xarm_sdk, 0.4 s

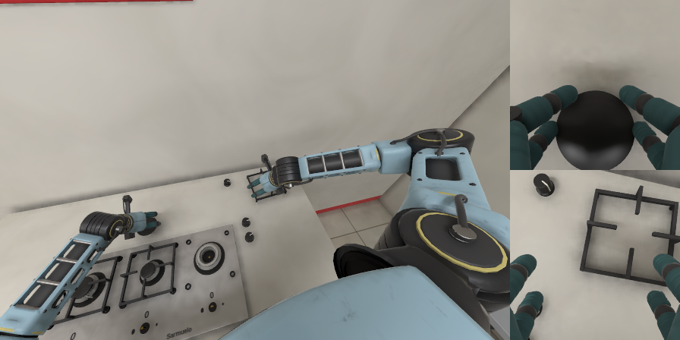R 462 -269 133, 50 0 -86, 1 -100 0, 98, tips 19 -57 131, 19 57 131, -19 57 131, -19 -57 131. L 589 186 47, 47 -13 -87, -28 -96 0, 34, tips 19 28 130, 19 -22 129, -19 -42 131, -19 42 131. Base. Camera 125 -39 670, 59 -33 -74, -48 -87 0
right.set_servo_cartesian([462.4, -269.5, 133.3, -179.9, -30.2, 0.3])
right.set_gripper_position(747)
right.move_thumb(18.9, -57.2, 131.4)
right.move_index(18.6, 57.1, 131.2)
right.move_middle(-18.6, 56.7, 131.0)
right.move_ring(-18.6, -56.9, 131.5)
left.set_servo_cartesian([589.3, 186.2, 47.2, -179.8, -29.3, -16.2])
left.set_gripper_position(256)
left.move_thumb(18.6, 27.7, 129.8)
left.move_index(18.6, -22.1, 129.0)
left.move_middle(-18.6, -41.6, 130.9)
left.move_ring(-18.6, 42.4, 130.9)
base.move(0.0, 0.0, 0.0)

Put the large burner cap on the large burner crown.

right.set_servo_cartesian([461.4, -269.8, 133.7, -179.9, -30.2, 0.3])
right.move_thumb(18.9, -57.4, 131.4)
right.move_index(18.6, 57.1, 131.7)
right.move_middle(-18.6, 56.8, 130.9)
right.move_ring(-18.6, -57.3, 131.4)
left.set_servo_cartesian([500.7, 114.5, 91.8, -179.6, -29.4, -31.5])
left.set_gripper_position(252)
left.move_thumb(18.6, 28.2, 130.0)
left.move_index(18.6, -22.0, 128.9)
left.move_middle(-18.6, -23.7, 129.0)
left.move_ring(-18.6, 23.5, 128.9)
base.move(0.0, 0.1, 0.0)
